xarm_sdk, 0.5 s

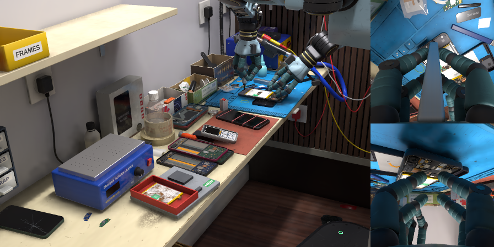R 378 -26 44, 54 46 -70, -65 76 0, 14, tips 19 -15 131, 19 15 131, -19 15 131, -19 -14 131. L 486 -6 77, 2 3 -100, -39 -92 -4, 7, tips 19 13 131, 19 -10 131, -19 -5 130, -19 5 130. Base. Camera -528 1255 645, 66 -62 -42, -70 -71 -5
right.set_servo_cartesian([377.6, -26.0, 43.8, -179.6, 45.4, -138.9])
right.set_gripper_position(106)
right.move_thumb(18.6, -14.9, 130.9)
right.move_index(18.6, 15.2, 130.7)
right.move_middle(-18.6, 14.5, 130.8)
right.move_ring(-18.6, -14.4, 130.9)
left.set_servo_cartesian([486.3, -6.4, 76.6, -177.9, -0.4, -22.8])
left.set_gripper_position(51)
left.move_thumb(18.6, 13.3, 130.9)
left.move_index(18.6, -9.7, 130.9)
left.move_middle(-18.6, -4.9, 129.9)
left.move_ring(-18.6, 5.2, 130.2)
base.move(0.0, 0.0, 0.0)

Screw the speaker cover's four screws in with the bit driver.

right.set_servo_cartesian([378.0, -26.7, 37.4, -180.0, 44.9, -139.3])
right.set_gripper_position(121)
right.move_thumb(18.9, -16.1, 132.1)
right.move_index(18.6, 16.6, 131.2)
right.move_middle(-18.6, 14.9, 131.0)
right.move_ring(-18.6, -14.8, 131.1)
left.set_servo_cartesian([506.4, 4.0, 71.1, -177.9, 0.2, -96.3])
left.set_gripper_position(0)
left.move_thumb(19.1, -3.4, 124.0)
left.move_index(17.6, 15.3, 116.9)
left.move_middle(-18.6, 15.2, 118.1)
left.move_ring(-18.6, -15.5, 118.3)
base.move(-0.1, -0.1, 0.0)
